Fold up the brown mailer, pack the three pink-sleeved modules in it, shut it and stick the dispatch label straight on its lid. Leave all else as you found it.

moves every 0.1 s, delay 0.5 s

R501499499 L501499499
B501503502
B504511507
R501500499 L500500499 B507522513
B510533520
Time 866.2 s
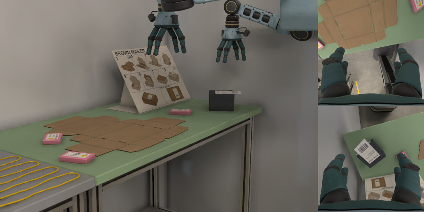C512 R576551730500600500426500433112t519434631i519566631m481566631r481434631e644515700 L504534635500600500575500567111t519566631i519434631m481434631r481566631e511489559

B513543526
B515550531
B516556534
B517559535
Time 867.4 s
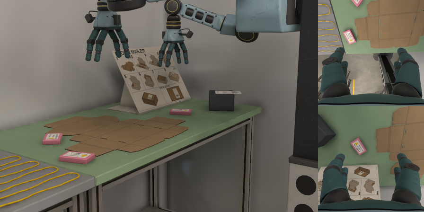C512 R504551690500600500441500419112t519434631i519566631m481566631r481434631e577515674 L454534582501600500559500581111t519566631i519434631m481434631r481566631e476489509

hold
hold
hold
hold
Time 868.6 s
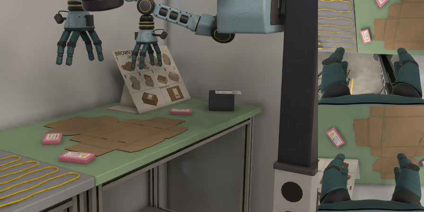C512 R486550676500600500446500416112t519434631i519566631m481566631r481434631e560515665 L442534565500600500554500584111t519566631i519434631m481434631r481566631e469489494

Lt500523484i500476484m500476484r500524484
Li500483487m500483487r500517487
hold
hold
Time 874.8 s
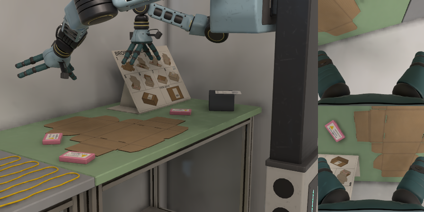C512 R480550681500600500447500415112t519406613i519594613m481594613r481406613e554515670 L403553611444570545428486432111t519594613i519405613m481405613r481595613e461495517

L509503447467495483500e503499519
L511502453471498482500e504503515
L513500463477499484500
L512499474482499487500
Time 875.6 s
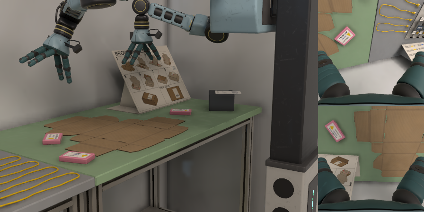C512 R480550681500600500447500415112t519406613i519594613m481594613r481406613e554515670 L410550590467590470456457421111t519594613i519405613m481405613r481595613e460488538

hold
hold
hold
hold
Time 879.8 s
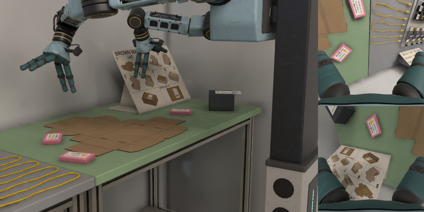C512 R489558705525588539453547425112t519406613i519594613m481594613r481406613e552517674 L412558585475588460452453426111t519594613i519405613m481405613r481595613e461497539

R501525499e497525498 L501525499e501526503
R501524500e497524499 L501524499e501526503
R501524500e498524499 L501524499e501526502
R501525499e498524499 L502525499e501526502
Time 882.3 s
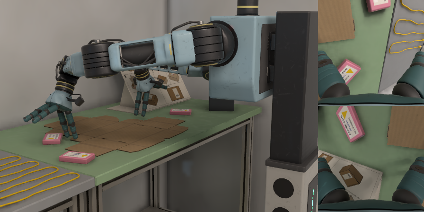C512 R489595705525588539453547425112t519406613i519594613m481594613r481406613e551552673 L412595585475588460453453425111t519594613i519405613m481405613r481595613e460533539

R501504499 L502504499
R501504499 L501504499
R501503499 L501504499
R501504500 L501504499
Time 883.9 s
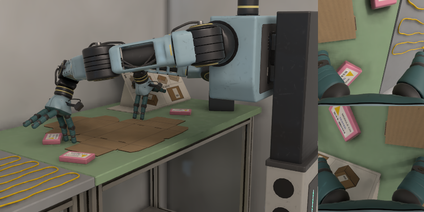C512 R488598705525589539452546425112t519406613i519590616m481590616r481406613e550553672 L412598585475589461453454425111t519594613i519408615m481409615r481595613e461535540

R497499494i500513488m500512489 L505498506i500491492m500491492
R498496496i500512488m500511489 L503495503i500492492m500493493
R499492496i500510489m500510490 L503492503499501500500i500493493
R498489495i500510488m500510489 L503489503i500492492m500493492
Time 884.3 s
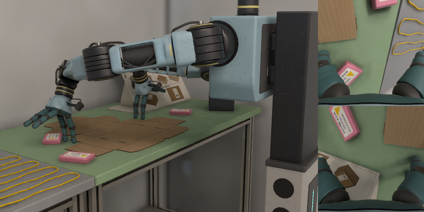C512 R487598704525588539452547426112t519406613i519586619m481586618r481406613e549553672 L412598586475588461453453425111t519594613i519411617m481411617r481595613e461535541

R498485494i500511487m500510488 L505486504m500492491
R497483493i500511487m500511488 L506483506i500492491m500492491
R495481490i500511486m500511487 L508481509i500491490m500491490
R493479487i500511486m500510487 L509479512i500490489m500490488
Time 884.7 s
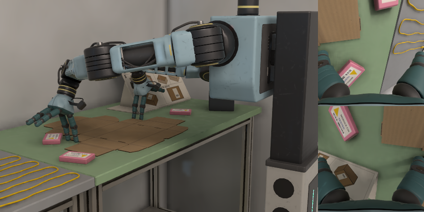C512 R486597703526588541453548426112t519406613i519592616m481592616r481406613e549553671 L413597587474588459453452426111t519594613i519408615m481408615r481595613e461534542

R490480483i500511486m500511487 L512480516i500489487m500489487
R488482479i500512485m500511486e487487495 L514481520i500488486m500488486
R485486476i500512484m500511486e486483495 L516485524i500487485m500488485
R484491473i500512483m500511485e485482494 L518491527i500487484m500488484
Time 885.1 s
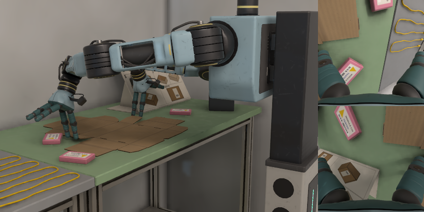C512 R486593703526587541453549427112t519406613i519592615m481593615r481406613e548551671 L413593588474587458453451427111t519594613i519409616m481409616r481595613e461532542

R483499472499499500500i500510484m500509487 L519499528501501499500i500488485m500489485
R484506474498499500500i500506489m500500499 L518506527501501499500i500491488m500494490
R485512477496499502500i500504491m500497502 L516512524504500498500i500496494m500499498
R487518478493500504500i500504491m500496503 L515518522507500496500i500497494m500500498
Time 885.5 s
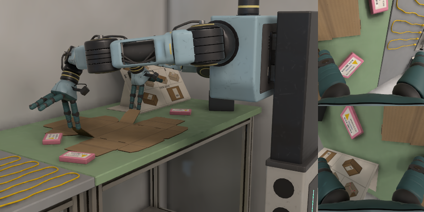C512 R483584698525588540452548426112t519406613i519593615m481593614r481406613e544546671 L416585592474588459453452426111t519594613i519409616m481409616r481595613e462529546

R488524479491500506500i500500498m500498501 L514523520509500494500i500498495m500502499
R489527480490500507500i500499499m500503498 L513527519510500493500i500499496m500502500
R490528482490500507500i500498500 L513528516511500493500i500500497m500504501
R493530485491500506500i500499498 L511529514511500494500i500501498m500503500
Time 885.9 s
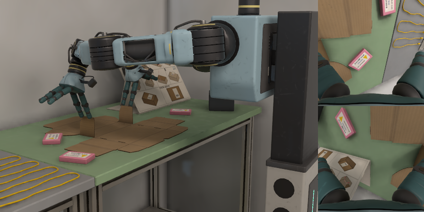C512 R477583688522591535451541423112t519406613i519600607m481597610r481406613e540544668 L423584603478591465451458423111t519594613i519400607m481400607r481595613e464530551

R494528488493500505500 L508529509508500495500i500500497
R495524490495500503500 L505525506i500500498m500494492
R496518492i500507492 L505518504502500499500i500498497m500488489
R499513495499500501500i500512489 L505513503i500497497m500485486
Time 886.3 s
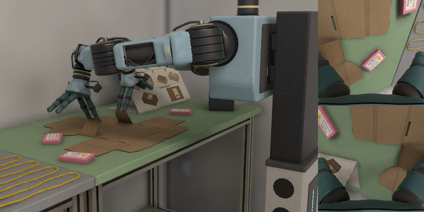C512 R472592680515596523448527419112t519406613i519597610m481594613r481406613e540548665 L428592611486596477448473419111t519594613i519402609m481405612r481595613e465534552

R500509497i500515487 L504509502m500483484
Ri500516485 L503506502m500486485
R501492499i500513486 L502493501i500501501m500491488e500494503
R503474499 L502474498m500500499e495486498
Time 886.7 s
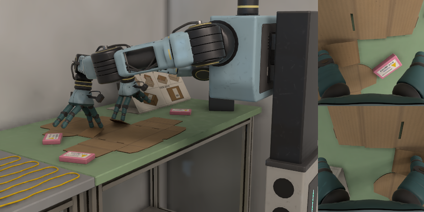C512 R470601677511598515447519417112t519406613i519585619m481595613r481406613e541551663 L430601614490598484447481417111t519594613i519405613m481416620r481595613e466539552

R512457501502500499500i500498502m500498501 L503457488498500501500m500504504e490479487
R523447505503500498500i500496505 L504448476497500502500
R537452515505500497500i500495505e521489529 L502451460495500503500m500501501
R547462524507500495500m500501500e532481539 L499462447494500504500
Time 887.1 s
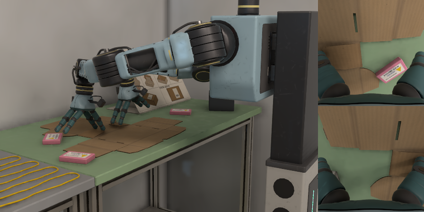C512 R469603676510598515447518417112t519406613i519599608m481596612r481406613e541552663 L431603615490598485447482417111t519594613i519404611m481402609r481595613e466539553

R556478532508500494500e542478544 L495478436492500504500
R561490536509500493500e547479541 L493490430490500505500
R564496538509500492500e551478536 L492496427489499505500
R564498538509500492500e553471532 L492498426489499505500
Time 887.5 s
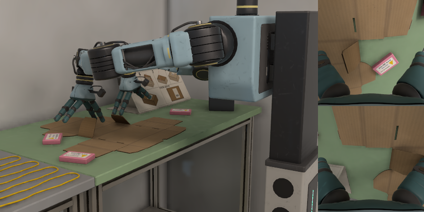C512 R474589677510598517447520417112t519406613i519597610m481593614r481406613e545549670 L431589610488598483448479417111t519594613i519406613m481406613r481595613e462532544

R564501537508501492500e551469526 L492500427490499505500
R562504536508501493500e549476519 L492504430490499505500
R552515532506501494500e541488511 L492515440492499504500
R540527526504501496500 L493528453493500503500
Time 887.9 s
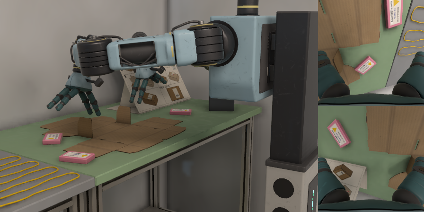C512 R492582689515595528449532420112t519406613i519594613m481595613r481406613e561542685 L429582588482595474449469420111t519594613i519406613m481406613r481595613e459529525

R525536518502501497500 L494536470
R514537512 L495537483
R506527506 L497526492
R503514502
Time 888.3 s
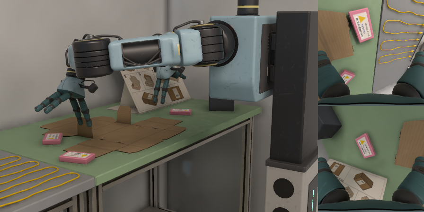C512 R516583703523589539452545424112t519406613i519594613m481595613r481406613e579534692 L426583561476590463452456424111t519594613i519406613m481406613r481595613e461529508

L501503498
L502500499
hold
hold
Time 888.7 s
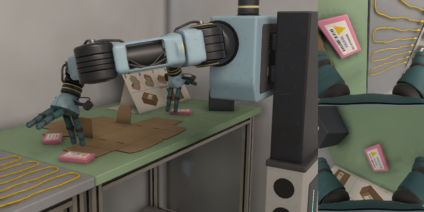C512 R522595709526588540453548426112t519406613i519594613m481595613r481406613e584537693 L423595553475588459452452426111t519594613i519406613m481406613r481595613e463532504

hold
R500499500 L500499500
R500499500 L500499500
hold
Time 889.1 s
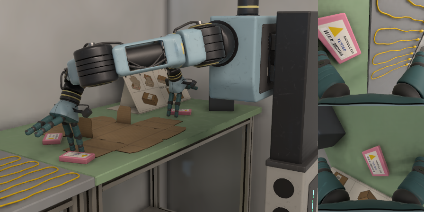C512 R523596709526588540453548426112t519406613i519594613m481595613r481406613e584537692 L424596552475588460453452426111t519594613i519406613m481406613r481595613e463533504

hold
R499500502501499500500 L500501496500499500500
R498501504501498500500 L500502493500498500500
R498502505500498500500 L500503493
R499503504 L500504495
R500504503 L501505498500499501500
R500504502 L501505499
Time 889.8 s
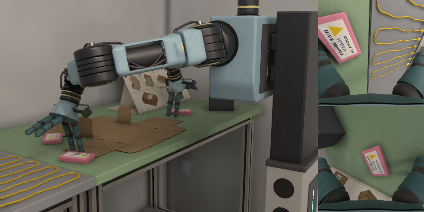C512 R522596709526588540453548426112t519406613i519594613m481595613r481406613e584537692 L423596552475588460453452426111t519594613i519406613m481406613r481595613e463533504

R500504501 L501504500
R500503500 L501503500500500500500
L503502502
Ri500501499 L505502505
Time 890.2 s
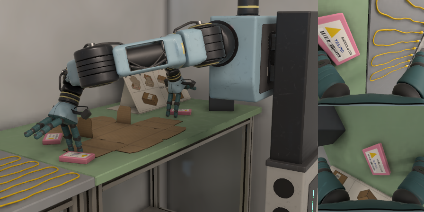C512 R521597711525588541455548425112t519406613i519594613m481595613r481406613e584537692 L423597550475588459454452425111t519594613i519405613m481406613r481595613e463533503

L507502507i500500499
R501502500501500500500 L508502509
Ri500502498m500500499 L508502508i500497497m500498498
Rm500499499 L507502508i500496496m500497497
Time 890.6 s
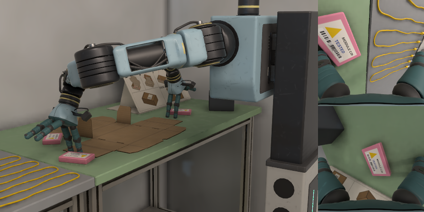C512 R521598711525588540455548425112t519406613i519594613m481595613r481406613e583538692 L423598550475588460454453425111t519594613i519406613m481406613r481595613e463533503

L506502505i500494495
Li500494495
R501501500i500503498 Li500494494m500496496
Rm500504495
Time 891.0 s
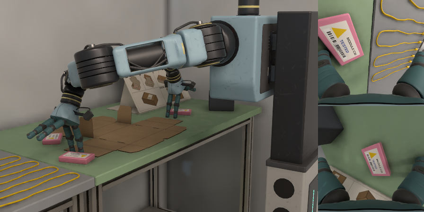C512 R521598711524588540455547424112t519406613i519593614m481594613r481406613e584538692 L425598553476588460454453424111t519594613i519410616m481407615r481595613e463534504

Ri500502498m500506494
Rm500508493
R499502500501500499500m500509492 L503501500
R496501498i500499501m500509491 L504501499499499500500i500499499
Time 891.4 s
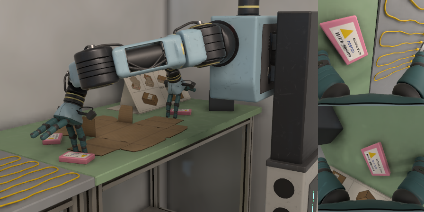C512 R521598711524588540455547424112t519406613i519594613m481590616r481406613e584538692 L426598554476588460455453424111t519594613i519405613m481407614r481595613e463534505

R493501496501499499500i500498502m500508492 L504501498i500500499
R492501495m500508492 L504501497499499500500
R493500494501499499500m500507492 L504500499i500501500
R495498493m500506493 L504498501i500499498m500496496
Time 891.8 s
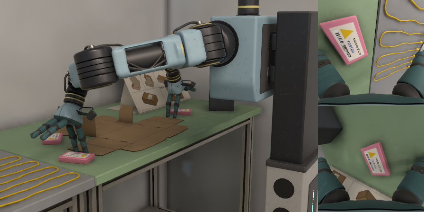C512 R521598711524588540454547424112t519406613i519596611m481591616r481406613e584538692 L426598554476588460455453424111t519594613i519404611m481406613r481595613e463534505

R496496494i500502498m500507492 L503496502m500495495
R497494495i500503496m500508490 L502494502i500496495m500494494
R498490496m500509489 L502491502i500494494m500492492
R499487496i500504495m500509488 L503488502i500494495m500491491
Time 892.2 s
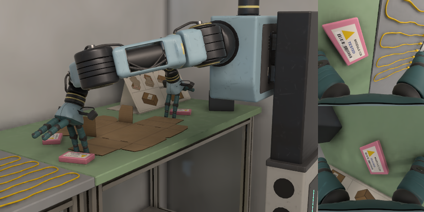C512 R519598710524588540455547424112t519406613i519593614m481594614r481406613e581538692 L427598554476588460456453423111t519594613i519406613m481407614r481595613e463534504

R499484496i500506494m500511487 L504484503i500494496m500490490
R498483495i500505496m500511486 L505482505m500489489
R497482493i500505496m500511485 L505482507m500489488
R496482491m500512484 L506483509m500488487
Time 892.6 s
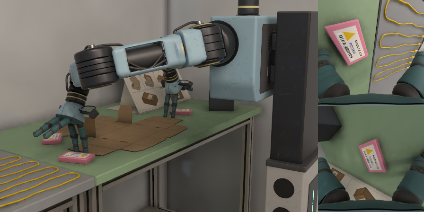C512 R518597709524588541456548424112t519406613i519591616m481591616r481406613e580538692 L428597554476588459456452424111t519594613i519411617m481410616r481595613e463534505

R495484489i500504496m500511484 L506484510i500497497m500487486
R494486488i500505496m500512483 L507486510i500497497m500486484
R494489488m500512482 L507488510i500499499m500484483
R494492489i500506495m500512482 L506491509m500483481
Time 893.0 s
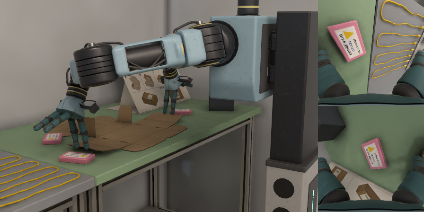C512 R518592709525587542456549425112t519406613i519591616m481592616r481406613e580536692 L428592554476588458456452424111t519594613i519408615m481410617r481595613e462532505

R495495491i500506494m500512482 L505495508m500482479
R497499494m500511483 L503499505m500482478
R502507503i500505495m500510484 L498506497m500481477
R507514513m500508486 L493513488m500481477
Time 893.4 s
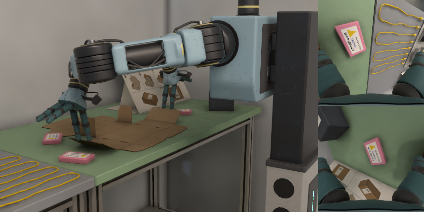C512 R516586706525588542456548425112t519406613i519592615m481592615r481406613e579535692 L430586557476588458457452424111t519594613i519405613m481411618r481595613e462531506

R512518520m500507487 L489516482m500483477
R514515521i500501499m500506488 L490514479m500485479
R520505511i500498502m500505489 L501504479m500489483e506495482
R527494497i500497503m500499501 L516494478m500500499
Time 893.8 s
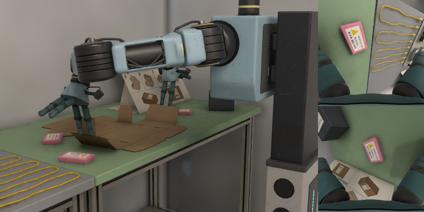C512 R515584704524588540455547424112t519406613i519596612m481597610r481406613e578535692 L431584559476588459457453423111t519594613i519405613m481410617r481595613e462531507

R533489474m500496504 L538490483m500504504
R536491456m500495505 L556492490m500505505
R533497446 L564497497
R528503445 L562502503
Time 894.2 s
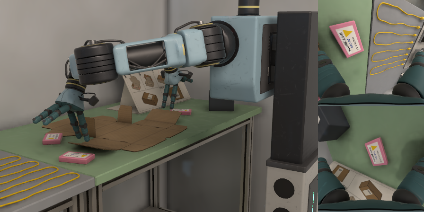C512 R519589711524588540456547424112t519406613i519598609m481600607r481406613e583535693 L427589553476588459456453424111t519594613i519405613m481400607r481595613e463531501

R515513451e496506499 L551513511
R503521458 L538522518
R495526467 L526526520
R492524474 L518524519e492509525
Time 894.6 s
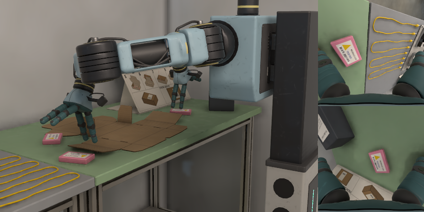C512 R530586701523588542456548424112t519406613i519595612m481594613r481406613e593534693 L441586548475588460456452424111t519594613i519405613m481404612r481595613e466530494

R495516484 L511515512e495504517
L506507505e497499509
R501501497 L503501501
hold
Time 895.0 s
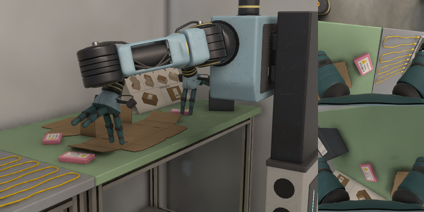C512 R534592684524588542456548424112t519406613i519595612m481593614r481406613e590537693 L458592553475588459456452424111t519594613i519405613m481407614r481595613e465534500

hold
R500505501500499500500 L502505499500499500500
R499509501 L504509499
R498509497 L506509502
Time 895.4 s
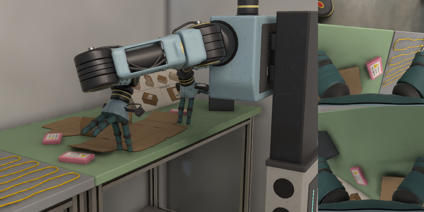C512 R533596680524588541456548424112t519406613i519595612m481593614r481406613e587540692 L461596556476588459456452424111t519594613i519405613m481407614r481595613e463535504

R496504493 L507504506e497499510
R495501491 L507502508e496498513
R495499492e490498500 L505500507m500498498e495495513
R497497495m500503498e492495501 L503497505m500497498e496494510
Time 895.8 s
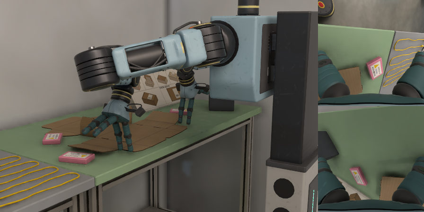C512 R533597680524588541456548424112t519406613i519595612m481593614r481406613e587540692 L461597556476588459456452424111t519594613i519405613m481407614r481595613e463535504

R498495496e494492502 L502495503i500497496e496491508
R499491497i500504496m500505496e495492502 L502492502i500496495m500495495e498492506
R499488496i500505495m500506494e495490502 L503489502i500495494m500494494e497489505
R499485495i500506494e494488502 L503485503i500494493m500493493e497486506
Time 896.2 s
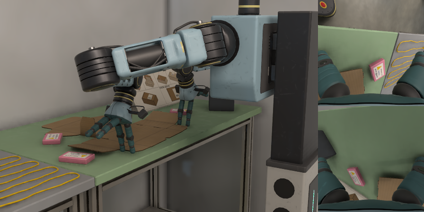C512 R531598678524588541456547423112t519406613i519593614m481593614r481406613e585540692 L463598558477588459456453423111t519594613i519407615m481407614r481595613e462534507

R497483493m500507493e492485502 L504482505i500493493m500492492e496483508
R496481490i500507493m500508492e489483501 L506480508i500491491m500490490e495482511
R494480487m500508491e486481501 L508480511i500492493m500489489e497479513
R492480484i500509492m500509490e483481500 L510480515i500490491m500488487e495479519
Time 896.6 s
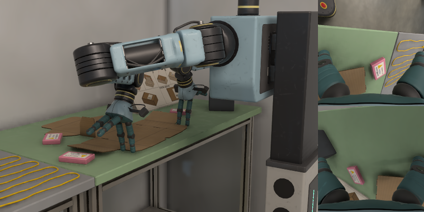C512 R531596677524588542457548424112t519406613i519591616m481591616r481406613e583538692 L463596559476588458457452424111t519594613i519410616m481410617r481595613e461532508

R489482480i500510490m500510488e479483498 L512482519i500489490m500486485e497478523
R487485476i500512489m500512487e474485496 L514485523i500487488m500484483e497479530
R486490474i500513486m500514485e471486494 L516490526i500485485m500482480e498480534
R485498472498499501500i500515485m500515483e471487493 L517498528502500498500i500483483m500481478e499483533
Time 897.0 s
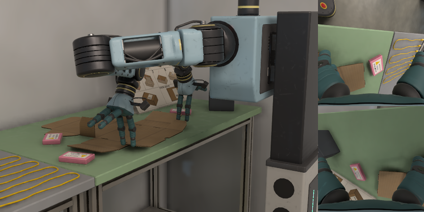C512 R530590676524587542457549424112t519406613i519590616m481590617r481406613e580532693 L464591560476587458457451424111t519594613i519412617m481411618r481595613e460525511

R485508474497499501500i500513486m500512485e473490492 L516508528502500498500i500484483m500482479e500488533
R487515477495499503500m500505493e480493494 L514515525504500498500i500491489m500493490e500497525
R489518478493500505500i500503495m500501497e488499496 L513518522507500497500i500496494m500497494e499504514
R489524479491501505500i500502497m500500498e493506497 L512524520510500495500i500497495m500498495e499511507
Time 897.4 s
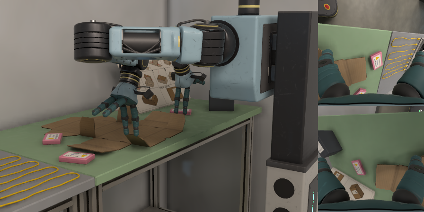C512 R526583669523588541456547423112t519406613i519589618m481589618r481406613e573525692 L468583566476588459457453423111t519594613i519413620m481413620r481595613e459517518

R490527480490500506500i500501498m500499499 L512527519511500494500i500497497m500498497e498515502
R491529482489500506500i500500499m500498500 L511529517511500494500i500498497m500502501e498521498
R493529484490500506500i500500498m500498500 L510528514511500494500m500504504
R495527488492500505500i500501497m500499498e501520498 L508526511508500495500i500500499m500504504
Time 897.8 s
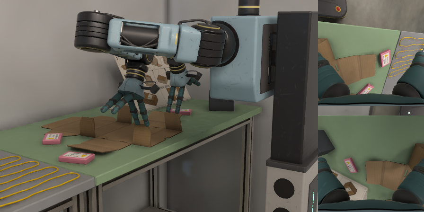C512 R521585660519592534455539420112t519406613i519600607m481600607r481406613e567523690 L473585576480592465455460420111t519594613i519400607m481400607r481595613e459515526

R497523490i500502496m500499499 L506522508506500497500i500501500m500504504
R498517493498500502500i500499500m500504495 L505517505i500503503m500503502
R499513495499500501500i500497503m500510491 L503513503i500504504
Rm500512490
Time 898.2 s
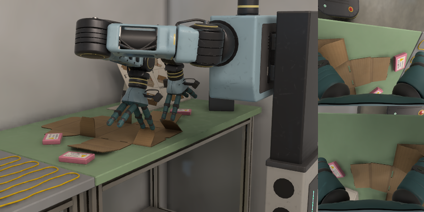C512 R517596653512597520452524415112t519405613i519596611m481597610r481406613e567527690 L477596583488597479452476416111t519594613i519402609m481402609r481595613e458521526

Ri500501499m500513488 L501504500
Rm500512488
R499502499m500507492 Li500501501m500497497
Rm500504495 Lm500496496
